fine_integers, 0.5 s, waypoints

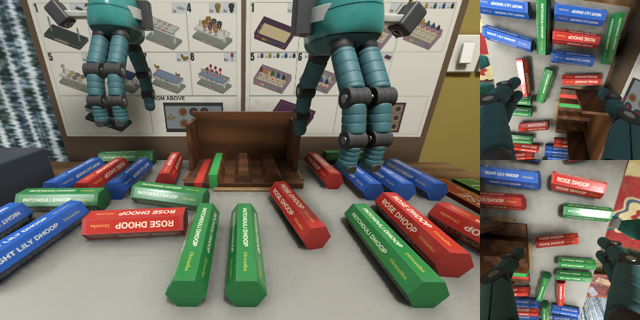R 436 -96 132, 0 -1 -100, -99 -14 0, 114, tips 0 -66 147, 12 65 147, -12 65 147. L 520 160 155, 0 0 -100, 100 5 0, 120, tips 0 69 145, 12 -68 147, -12 -68 147. Base. Head 0 21. Camera 194 0 193, 94 0 -35, 0 -100 0
43588,-9627,13217,23717,-20536,97,11405,0,-6588,14660,1152,6526,14747,-1151,6527,14746,52031,15990,15485,-21570,-22782,19,11955,0,6915,14533,1152,-6750,14686,-1151,-6751,14686,0,0,0,14,3607

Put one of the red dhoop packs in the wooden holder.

44237,-7418,7489,24365,-19897,112,11921,0,-6881,14573,1152,6870,14671,-1152,6872,14670,58492,13882,8865,-21072,-23302,-59,11957,0,6921,14486,1152,-6771,14626,-1151,-6772,14626,-93,7,2,1,3580
